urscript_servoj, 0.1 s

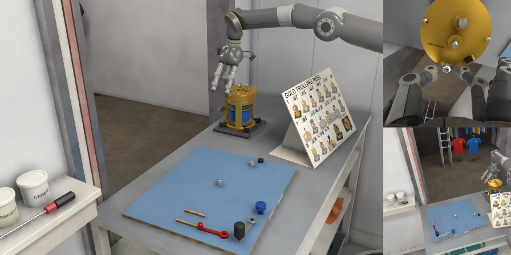R joints 6 71 -3 27 -22 87 -135, 870 -89 1006, 15 -2 -99, -20 98 -5, 17, tips 0 -22 175, 30 117 163, 0 18 177, -30 118 162. Torso joints 818. Base. Camera 98 1320 1522, 52 -75 -41, -83 -56 -4
servoj([0.0976, 1.2363, -0.0530, 0.4719, -0.3925, 1.5267, -2.3477])
rq_move(227)
set_thumb([0.000, -0.022, 0.175])
set_index([0.030, 0.117, 0.163])
set_middle([0.000, 0.018, 0.177])
set_ring([-0.030, 0.118, 0.162])
set_torso([0.818])
set_base([0.000, 0.000, 0.0000])

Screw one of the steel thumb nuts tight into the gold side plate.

servoj([0.0943, 1.2435, -0.0746, 0.4598, -0.3711, 1.5289, -2.1780])
rq_move(251)
set_thumb([0.000, -0.015, 0.173])
set_index([0.030, 0.109, 0.169])
set_middle([0.000, 0.008, 0.174])
set_ring([-0.030, 0.110, 0.168])
set_base([0.000, 0.000, 0.0002])
